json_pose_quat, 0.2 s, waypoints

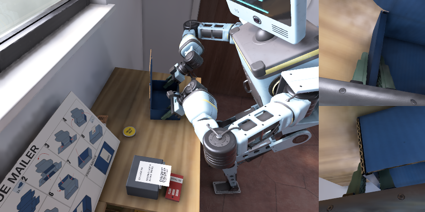R 508 -123 42, 64 1 -77, 0 100 1, 21. L 519 100 26, 62 -1 -79, 0 -100 1, 15. Base. Camera 569 749 719, -3 -72 -70, -100 0 4
{"right": {"position": [0.508, -0.123, 0.042], "rotation": [0.338, 0.004, 0.941, 0.005], "gripper": 0.021}, "left": {"position": [0.519, 0.100, 0.026], "rotation": [0.007, 0.945, 0.001, 0.326], "gripper": 0.015}, "base": [0.000, 0.000, 0.000]}

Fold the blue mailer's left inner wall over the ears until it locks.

{"right": {"position": [0.509, -0.123, 0.041], "rotation": [0.338, 0.004, 0.941, 0.004]}, "left": {"position": [0.520, 0.101, 0.017], "rotation": [0.001, 0.939, 0.002, 0.343]}}
